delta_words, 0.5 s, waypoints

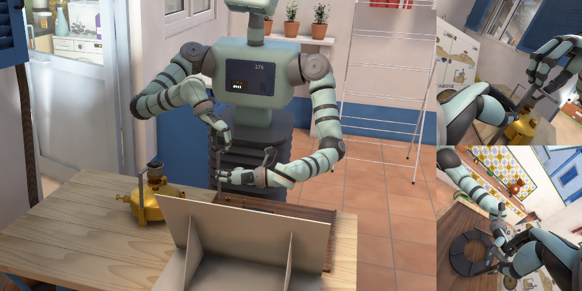R 23 552 1264, 7 99 -8, 71 -10 -70, 21, tips 13 24 104, 18 58 105, 3 58 105. L 23 625 1245, -70 20 68, 70 5 71, 1, tips 12 -32 104, 17 -46 105, 4 -46 105. Base. Camera 805, 1 39 92, 100 -3 0

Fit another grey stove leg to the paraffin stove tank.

R down 7 near 1 tipaway 0 close 2t500501500i500496500m500495500 L right 0 close 1t501491497i500506498m500504498 B500500500
